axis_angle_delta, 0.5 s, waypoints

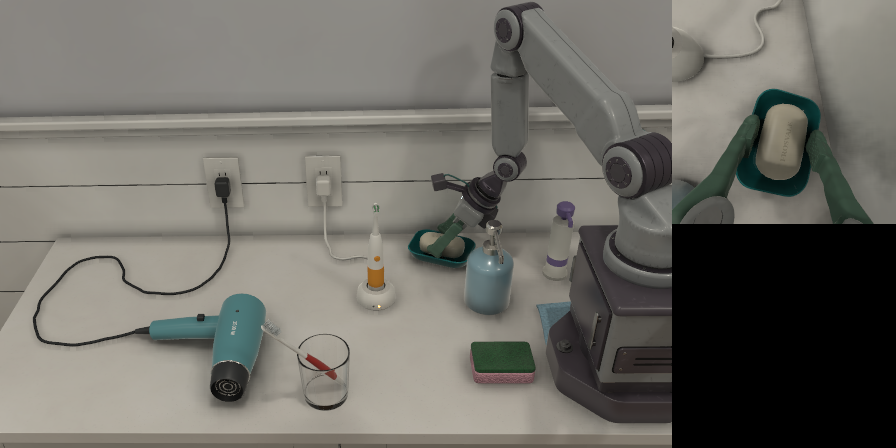R 259 -312 41, 49 -19 -85, -35 -94 0, 60. Camera 399 841 859, 5 -83 -56, -100 -3 -4

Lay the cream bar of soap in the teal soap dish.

position: 0.0 0.0 0.7; rotation: 0.64 0.29 -0.71 0.1; gripper: 6.1
